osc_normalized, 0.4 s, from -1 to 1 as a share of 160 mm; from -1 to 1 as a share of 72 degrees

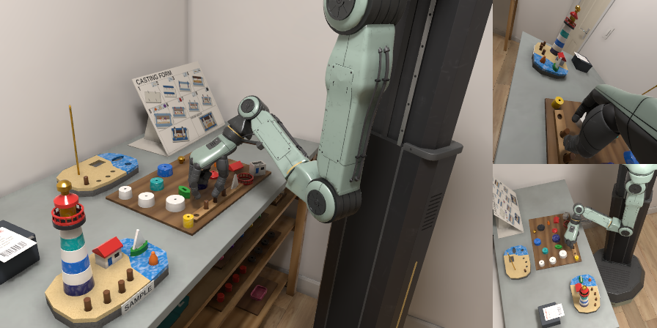R 221 -324 68, 6 -1 -100, 98 -17 7, 17, tips 20 30 149, 21 81 150, 8 52 90, -13 48 79. Base. Camera 692 549 634, -51 -74 -43, -84 54 6

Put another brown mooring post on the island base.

[0.003, 0.008, -0.133, -0.002, 0.006, 0.000, 0.87, -0.002, 0.035, 0.000, 0.003, -0.046, 0.001, 0.000, 0.000, 0.000, 0.000, 0.000, 0.000, 0.000, 0.000, 0.000]
